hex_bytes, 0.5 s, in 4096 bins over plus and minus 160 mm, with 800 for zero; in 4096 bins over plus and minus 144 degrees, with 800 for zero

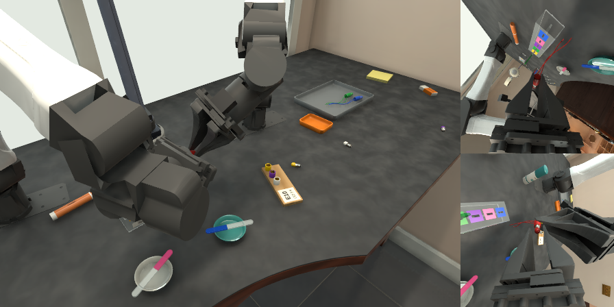R -86 307 391, 40 49 78, 40 -86 33, 23. L -64 323 423, -73 58 -35, 65 44 -63, 13. Camera 447, 0 61 79, 100 0 0

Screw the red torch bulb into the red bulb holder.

8077EC8017FE8014ABB41800800800800800800F63
